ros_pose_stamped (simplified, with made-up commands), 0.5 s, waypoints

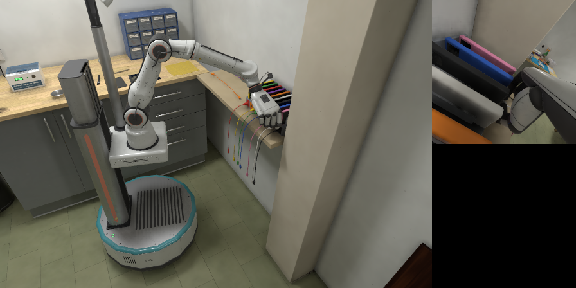R 703 -178 925, 13 -1 -99, 31 -95 5, 1, tips 24 51 155, 26 82 157, 9 64 89, -14 61 79, -31 59 72. Base. Camera 241 -1273 1728, 13 78 -61, 98 -18 -1
pose: {position: {x: 0.7035, y: -0.1779, z: 0.9249}, orientation: {x: 0.985, y: 0.160, z: 0.063, w: 0.015}}
gripper: {position: 0.0010}
thumb: {thumb_x: 0.0241, thumb_y: 0.0507, thumb_z: 0.1549}
index: {index_x: 0.0255, index_y: 0.0819, index_z: 0.1571}
middle: {middle_x: 0.0091, middle_y: 0.0643, middle_z: 0.0890}
ring: {ring_x: -0.0142, ring_y: 0.0609, ring_z: 0.0793}
little: {little_x: -0.0314, little_y: 0.0593, little_z: 0.0721}
base: {forward: 0.0000, left: 0.0000, turn_left: 0.000}

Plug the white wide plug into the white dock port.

pose: {position: {x: 0.7003, y: -0.1777, z: 0.9251}, orientation: {x: 0.976, y: 0.205, z: 0.067, w: 0.015}}
gripper: {position: 0.0000}
thumb: {thumb_x: 0.0254, thumb_y: 0.0602, thumb_z: 0.1506}
index: {index_x: 0.0275, index_y: 0.0730, index_z: 0.1531}
middle: {middle_x: 0.0091, middle_y: 0.0644, middle_z: 0.0890}
ring: {ring_x: -0.0143, ring_y: 0.0606, ring_z: 0.0795}
little: {little_x: -0.0303, little_y: 0.0595, little_z: 0.0719}
base: {forward: 0.0001, left: 0.0001, turn_left: 0.000}
